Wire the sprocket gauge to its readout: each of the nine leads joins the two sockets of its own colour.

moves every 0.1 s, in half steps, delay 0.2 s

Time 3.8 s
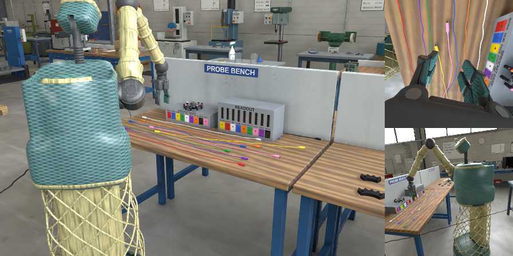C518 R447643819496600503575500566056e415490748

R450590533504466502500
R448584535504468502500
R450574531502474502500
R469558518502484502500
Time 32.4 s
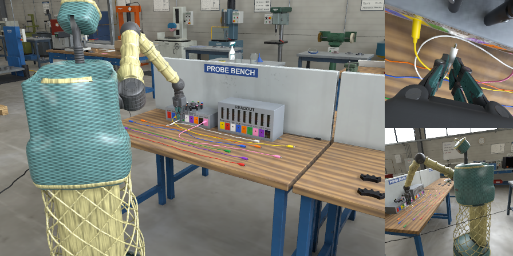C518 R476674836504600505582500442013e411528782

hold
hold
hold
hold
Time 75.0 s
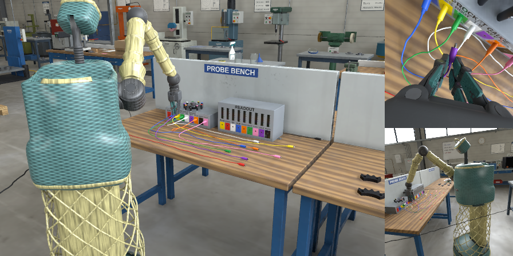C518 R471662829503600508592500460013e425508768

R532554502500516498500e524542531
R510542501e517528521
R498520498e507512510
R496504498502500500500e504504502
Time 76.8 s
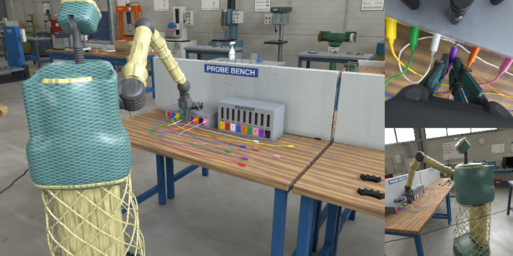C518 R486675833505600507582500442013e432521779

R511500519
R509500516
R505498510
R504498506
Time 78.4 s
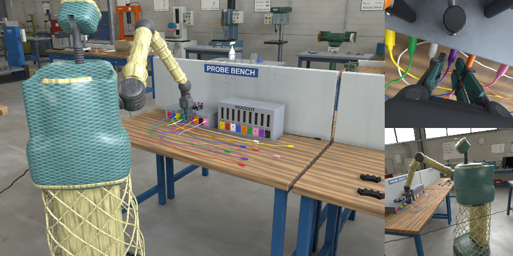C518 R488675835505600506581500442024e432523780

R492478494500498500500
R481456487500494500500
R455444482500482500500
R429446478500470500500
R415460480500462500500
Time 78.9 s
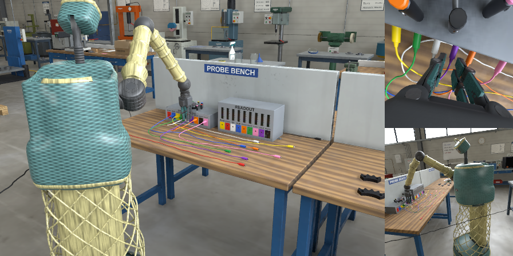C518 R486670834505600507582500443024e430519777

R409474479500460502532e470458464
R407486479498462502500e470466470
R405492479498462500500e473470473
R403496479500462500500e477474475
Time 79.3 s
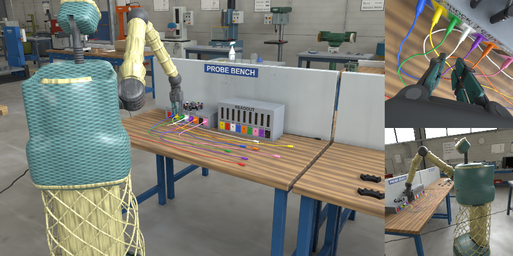C518 R470662829503600508594500466024e424508768

R403498477500462502500e477478477
R403498477500460502500
R403500477500460502500
R403500477500462502500
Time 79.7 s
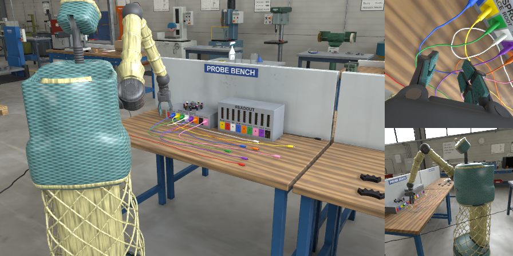C518 R449661824501600508600499494056e418502762

R403498479500462502500
R403498477500462500500
R403498477500462500500
R403500477500462502500e467494484
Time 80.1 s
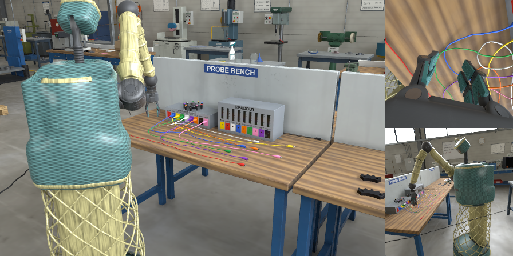C518 R428661819498600508597500523056e413499758

R403500479500462502500e469496486
R403502479498462502500e471496488
R405504477498460502500e470498492
R407510477500460502500
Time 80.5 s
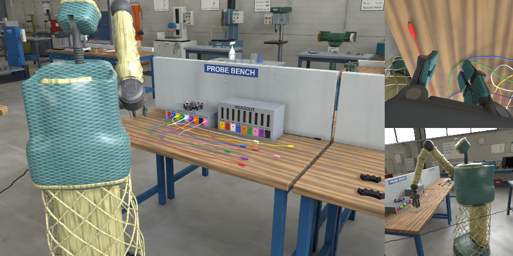C518 R410661815497600508589499546056e405497754

R409518479500462502500
R421536480500466502500
R437552485500472502500
R464552492500484502500
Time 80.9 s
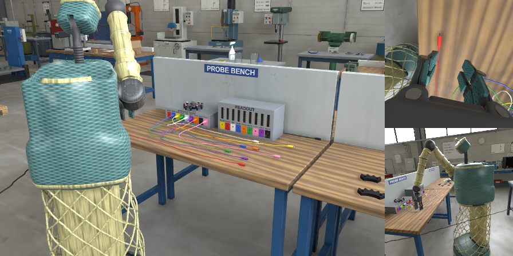C518 R387663809494600506569500573056e397498753

R488542497500494500500
R500522500
hold
R500498500
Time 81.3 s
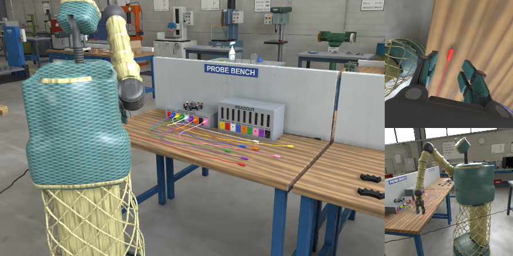C518 R379673807493600505558500581056e394505760

hold
hold
hold
hold
hold
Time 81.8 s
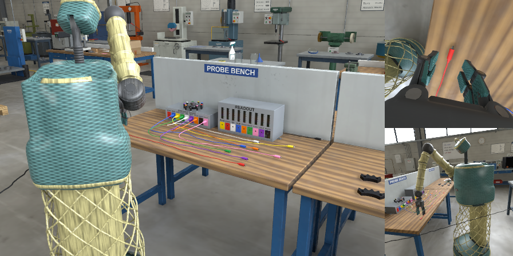C518 R379674807493600505558500581056e394505760

R504522494500502500468
R508542492502504502500
R508552492
R506546496
R502534498
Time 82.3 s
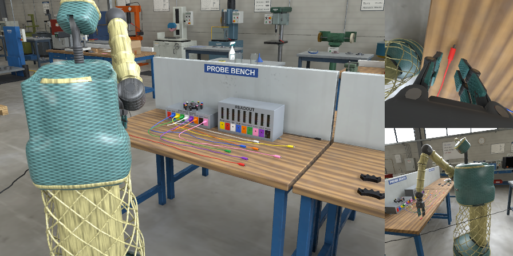C518 R380680806493600506560500580028e395508764

R500520500
R500510500
R500506498500500500490
R500506498500500500490
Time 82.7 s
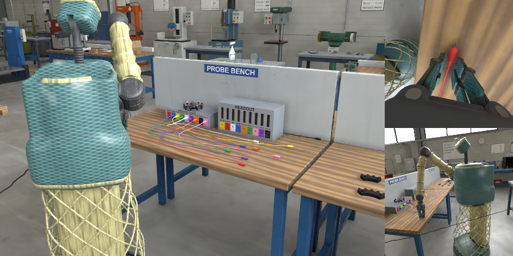C518 R380686806492600506560500580024e397514769

R500506500500500500490
R500504500500500500486
hold
hold
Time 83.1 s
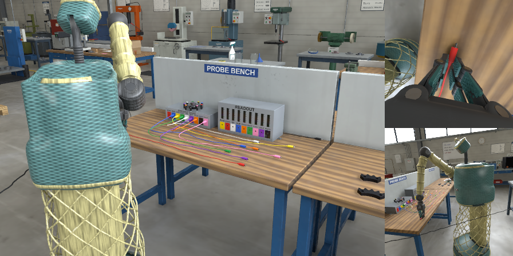C518 R380686806493600505560500580014e396514769

hold
hold
R500480502500502500500
R504456504500506500500
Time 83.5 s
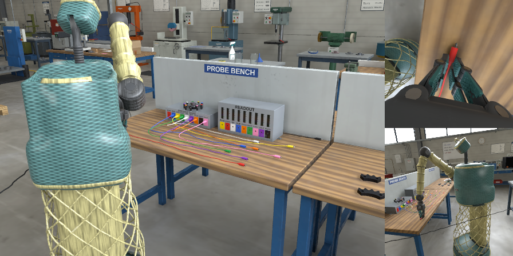C518 R380686806493600505560500580013e396514769

R515434513500518500500
R527428519500530500500
R535432528500536500500e490458455
R538442532500538500500
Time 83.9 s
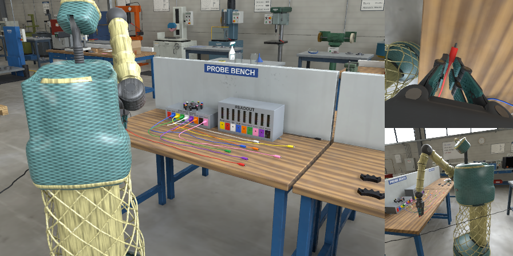C518 R383676808493600506567500574013e396508763

R542454538500538500500
R548464541500538498500
R554476543498538498500
R556482547500538500500
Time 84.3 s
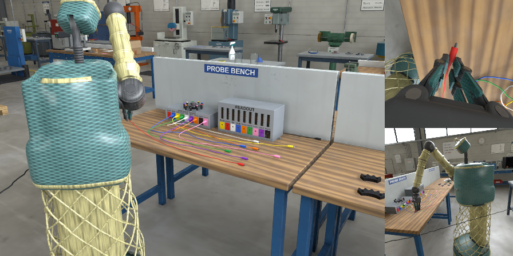C518 R391664815495600508585500553013e396500756

R558490547500538500500
R560494549500538500500
R561498551500538498500
R563498553500538498500
